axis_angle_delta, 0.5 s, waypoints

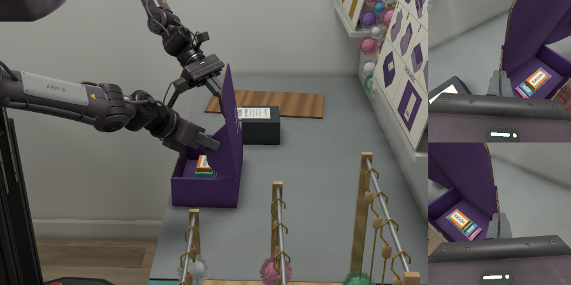R 492 -108 180, 66 48 -58, 64 -76 11, 2. L 494 169 181, 66 -49 -57, -66 -74 -11, 2. Base. Camera 634 -1277 767, -10 89 -44, 99 11 -2

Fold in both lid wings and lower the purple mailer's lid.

right position: -1.2 1.4 -0.5; rotation: 0.14 -0.09 -0.99 21.2; gripper: 0.0
left position: -1.3 -1.3 -0.6; rotation: -0.15 -0.06 0.99 21.0; gripper: 0.0
base: 0.0 0.0 0.0
